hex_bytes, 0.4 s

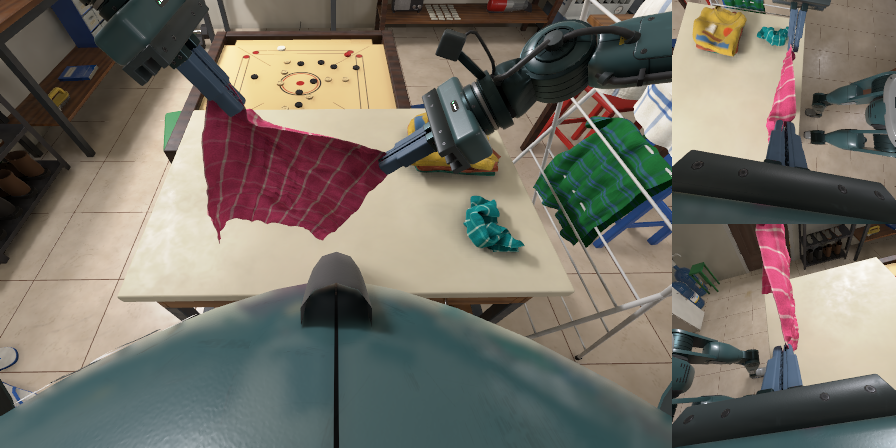R 75 306 319, -75 66 -1, -1 0 100, 2. L -125 218 330, 52 85 -3, -10 3 -99, 2. Base. Head 0 55. Camera 1352, 0 82 57, 100 0 0

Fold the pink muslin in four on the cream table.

85778F76C80C50C7F6FFF7228B789981D91B77AFFF800800800800800
